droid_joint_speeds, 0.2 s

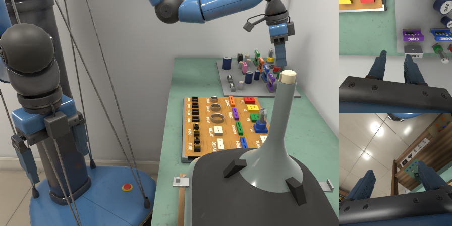R joints 17 -9 121 0 -113 -9, 357 -301 862, 0 0 -100, 14 99 0, 94. L joints 21 22 86 1 -93 -3, 589 405 887, 25 7 -97, -30 96 0, 40. Torso joints 698. Base. Camera 782 -547 1221, -48 72 -51, 84 55 -2

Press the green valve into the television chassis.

[0.00, 0.00, 0.00, 0.00, 0.00, 0.00, 0.00, 0.47, 0.25, -0.43, 0.17, 0.07, -0.69, 0.58, 0.000, 0.000, 0.000, 0.00]
